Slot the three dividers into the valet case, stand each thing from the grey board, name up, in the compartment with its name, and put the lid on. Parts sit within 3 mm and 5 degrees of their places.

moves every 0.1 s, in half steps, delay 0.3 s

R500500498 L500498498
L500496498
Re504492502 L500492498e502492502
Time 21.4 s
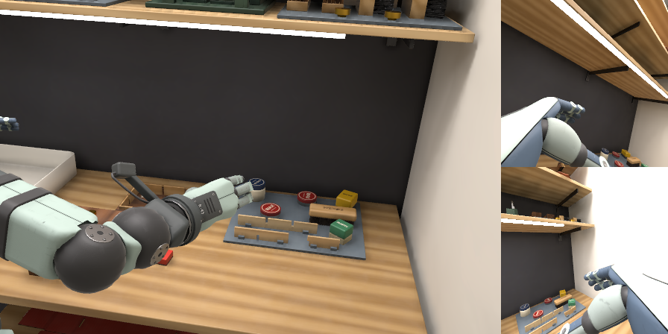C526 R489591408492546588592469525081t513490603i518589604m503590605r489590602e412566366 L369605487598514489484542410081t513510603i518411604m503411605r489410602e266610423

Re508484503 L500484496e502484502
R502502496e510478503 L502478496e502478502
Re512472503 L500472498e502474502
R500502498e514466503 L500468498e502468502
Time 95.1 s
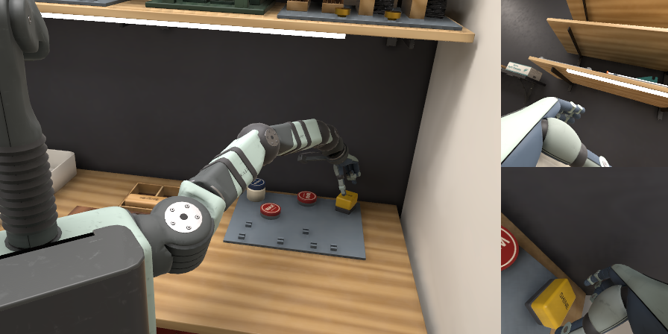C526 R577657545530594482552499585048t512498605i512581606m506536562r492534555e508599475 L340581466575514564555542427081t513510603i518411604m503411605r489410602e316586347

R496526498t500504500i500496500
R498526496
R500514496t500504500i500496500
R500502498t500503500i500496500
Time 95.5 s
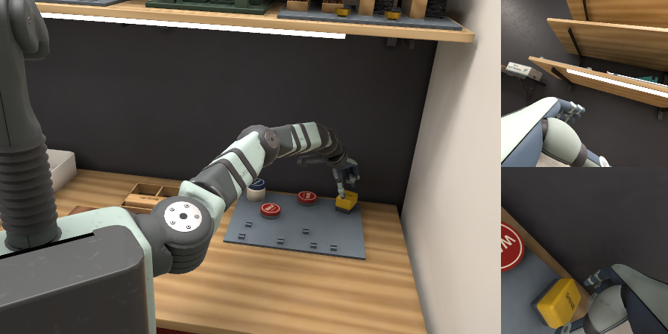C526 R577661545530594482552500585047t512498605i512580606m506536562r492534555e508600475 L340581466575514565555542427081t513510603i518411604m503411605r489410602e316586347

Rt500503500
Rt500503500i500496500
Rt500503500i500496500
Rt500499500i501500500
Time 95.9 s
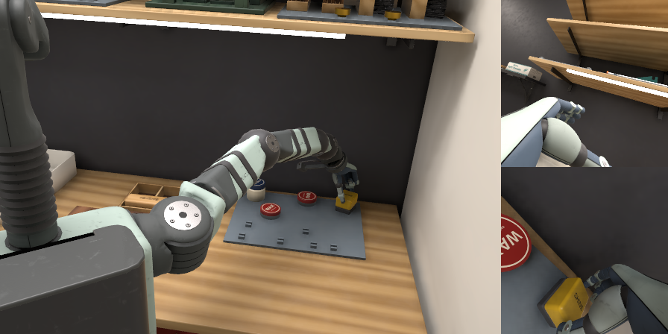C526 R577664545530594482552500585040t512503605i512575606m506536562r492534555e509603475 L340581466575514564555542427081t513510603i518411604m503411605r489410602e316586347

Rt501503500i501496500r500500499
Rt501508500i501492500m500500498r500500497
R498494496t500512500i500489500m500500497
R498482496
R496464498500498500500t500512499i500489499m500500497r500500498
R486436497500494500500m500500497r500500498
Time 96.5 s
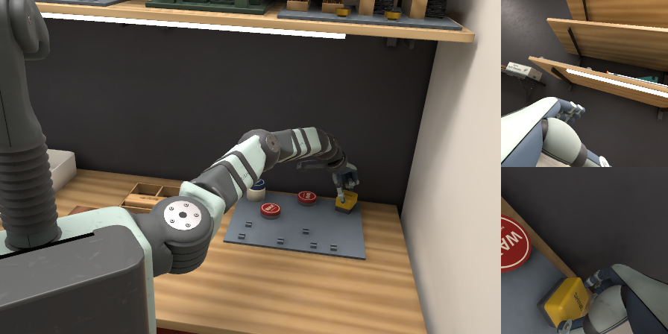C526 R577664545530594482552500585037t513504605i513573605m506536562r492534554e509603475 L340581466575514565555542427081t513510603i518411604m503411605r489410602e316586347

R470416496500490500500i501488499r500500498
R436418496500488500500m500500497r500500498
R404432494500488498500
R382456492500488498500i501489500m500500497r500501498
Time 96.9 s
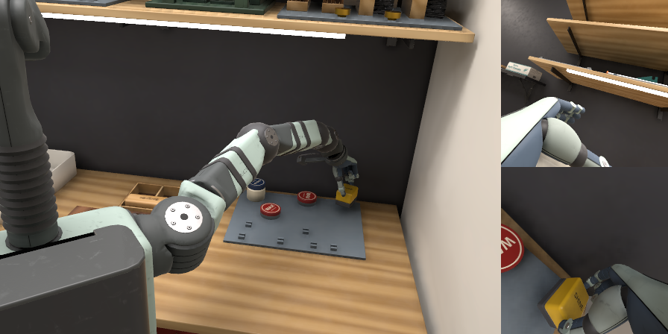C526 R576656545530594482550500586036t513505604i512572605m506536558r492534551e507597475 L340581466575514564555542427081t513510603i518411604m503411605r489410602e316586347

R374478492500488500500
R372492492498490502500
R374496492498490500500m500501499r500501498
R374498494500490500500
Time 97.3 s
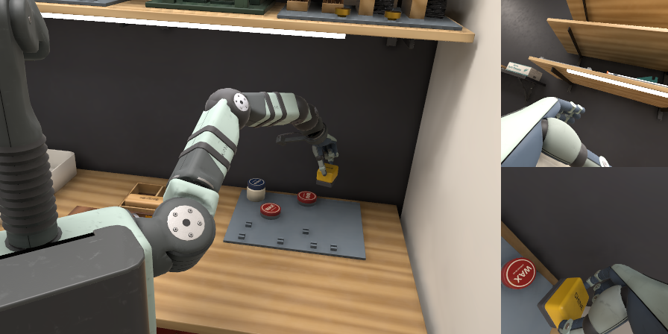C526 R557642545532594486542499591036t513505604i512572605m506536555r492534549e489579475 L340581466575514565555542427081t513510603i518411604m503411605r489410602e316586347

R372500493500490500500
R372500493500488500500
R372498493500488502500
R374498494500490502500
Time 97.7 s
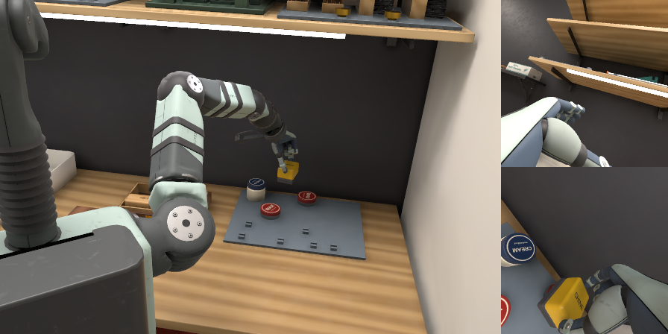C526 R529641544534594489535499594036t513506604i512572605m506537553r492536547e467572471 L340581466575514564555542427081t513510603i518411604m503411605r489410602e316586347

R374498494500490500500
R374502494498490500500
R376508494498492500500
R390518495500490500500
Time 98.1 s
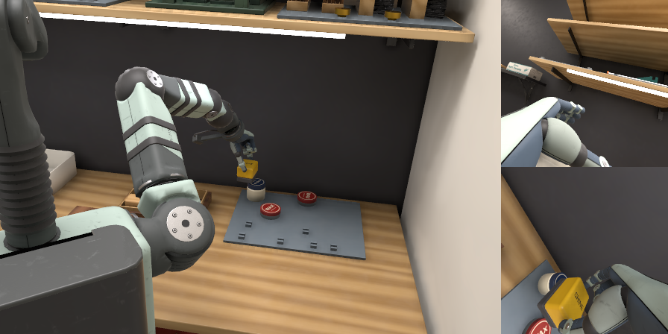C526 R500641543534594492526499596037t513506604i512572605m506537553r492536547e449570464 L340581466575514565555542427081t513510603i518411604m503411605r489410602e316586346

R408528494500488502500
R444532496500492502500
R478530499500494500500
R496520500
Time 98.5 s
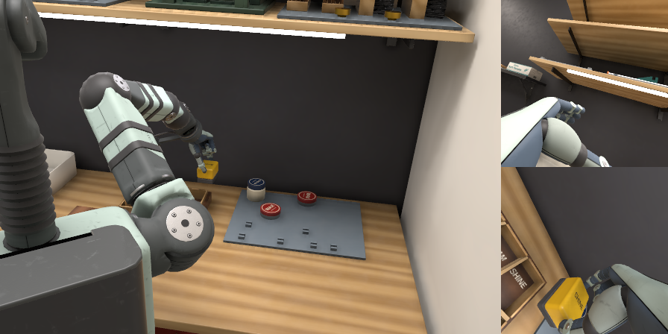C526 R474643542535593494519499598037t513506604i512572605m506537553r492536547e436571457 L340581466575514565555541427081t513510603i518411604m503411605r489410602e316586346

R502510498
hold
R502500498
hold
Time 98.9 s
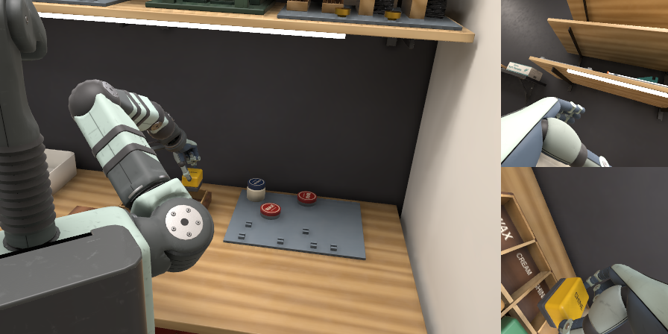C526 R466650542536593495514500599037t513506604i512572605m506537553r492536547e432574456 L340581466575514565555541427081t513510603i518411604m503411605r489410602e316586346

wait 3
R504500500
R506500500
hold
hold
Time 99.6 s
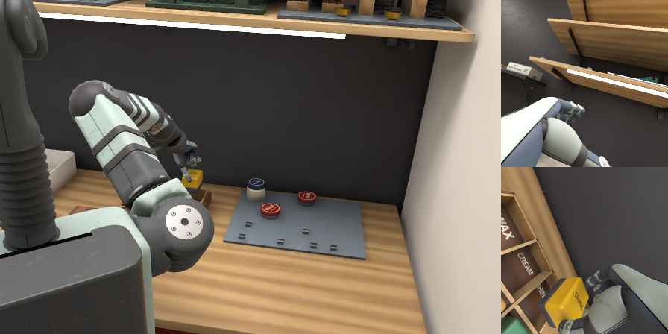C526 R466650542535593495514500599037t513506604i512572605m506537553r492536547e432575456 L340581466575514565555542427081t513510603i518411604m503411605r489410602e316586346

hold
R502506498
R502514498500498500500
R502528498
R502536498
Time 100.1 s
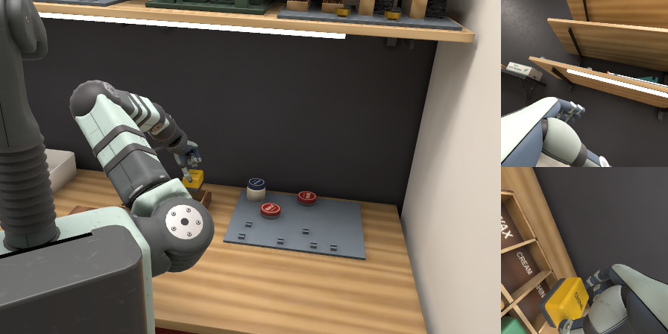C526 R466650542535593495514500599037t513506604i512572605m506537553r492536547e433575456 L340581466575514565555542427081t513510603i518411604m503411605r489410602e316586346

R502540498
R502538498
R502530498
R502520498
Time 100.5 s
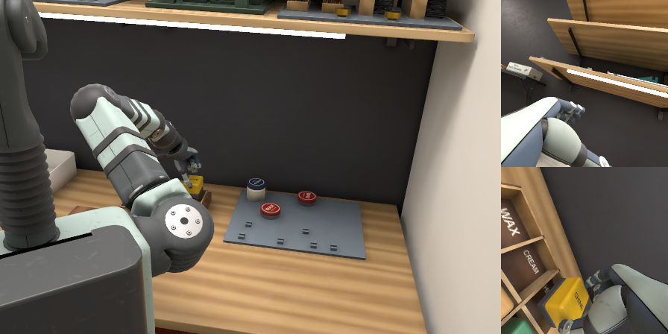C526 R466656542536593495513500599037t513506604i512572605m506537553r492536547e432577458 L340581465575514565555542427081t513510603i518411604m503411605r489410602e316586346

hold
hold
hold
R502500500
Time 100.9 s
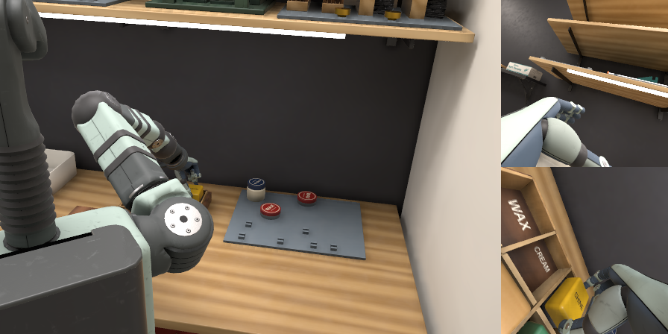C526 R466663542536593495513500599037t513506604i512572605m506537553r492536547e432581460 L340581466575514565555541427081t513510603i518411604m503411605r489410602e316586346

R500502500
R500506500
R502506498t501508500i501491500
Rt500503500i500497500
R502500498t500499500i500501500
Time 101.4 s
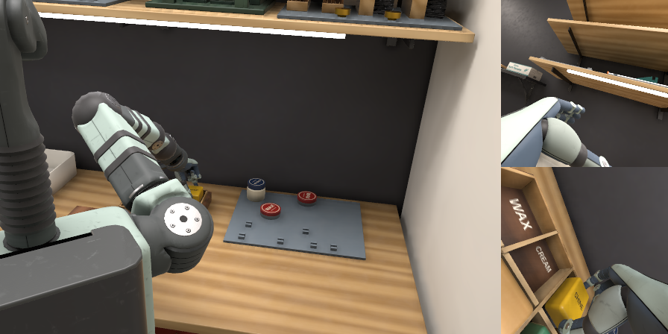C526 R466663542536593496513500599037t513506604i512572605m506537553r492536547e432581460 L340581465575514565555542427081t513510603i518411604m503411605r489410602e316586346

hold
Rt500499500i500501500
Rt500499500
Rt500497500i500503500
Rt500497500
R502492498m500500501r500499501
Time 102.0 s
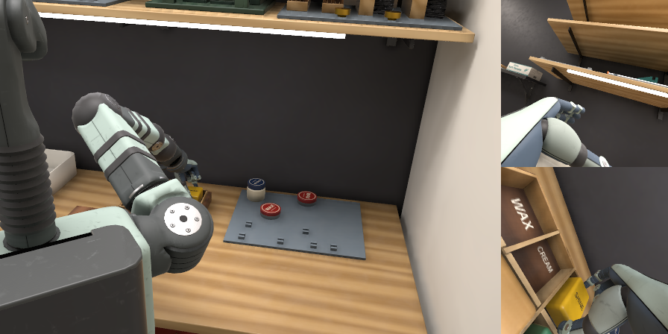C526 R466664542536593496513500599040t513503604i512575605m506537553r492536547e432582460 L340581466575514565555541427081t513510603i518411604m503411605r489410602e316586346

R502476498502498500500m500499505r500499504
R514456497506494502500t500498500i500503500m500499506r500498505
R539440491514490507500t500498500m500499506r500498505
R571440485519486509500m500500505r500499505e527454488
R604456481521484509500
